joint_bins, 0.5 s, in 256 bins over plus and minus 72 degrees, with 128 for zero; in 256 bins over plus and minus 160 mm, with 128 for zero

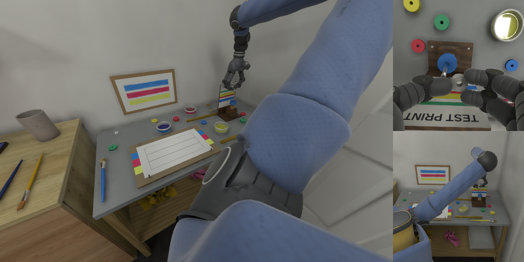R joints 27 137 -49 98 -70 39 19, 259 -919 211, 1 1 -100, 56 83 2, 11, tips 0 -19 158, 15 16 160, -15 14 160. Torso joints 455. Base. Head -63 37. Camera 90 -86 504, 36 -71 -61, -89 -46 0

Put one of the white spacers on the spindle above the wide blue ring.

128 128 125 124 128 129 124 0 128 128 128 128 127 127 128 128 128 128 128 128 128 128 128
